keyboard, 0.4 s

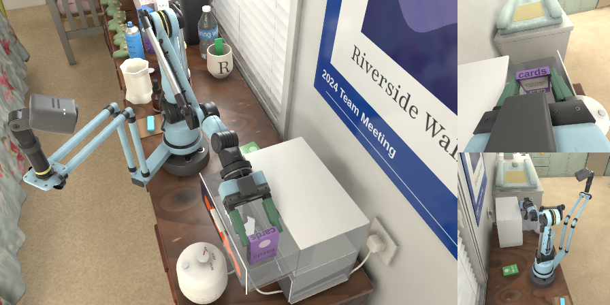R 49 701 443, 34 41 -85, -93 0 -37, 63. Camera 937, -2 72 69, 100 2 0

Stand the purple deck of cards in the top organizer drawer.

> f12 x12
